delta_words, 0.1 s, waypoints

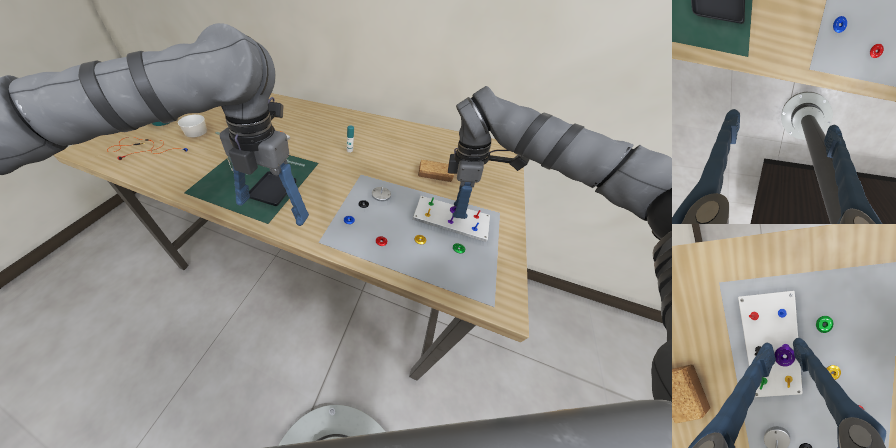R 329 491 492, 17 98 -6, -35 0 -94, 28. L -129 373 375, 0 100 0, 92 0 -39, 124. Camera 562, 0 75 66, 100 0 0

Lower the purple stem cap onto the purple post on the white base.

R right 1 tipaway 0 close 4 L right 0
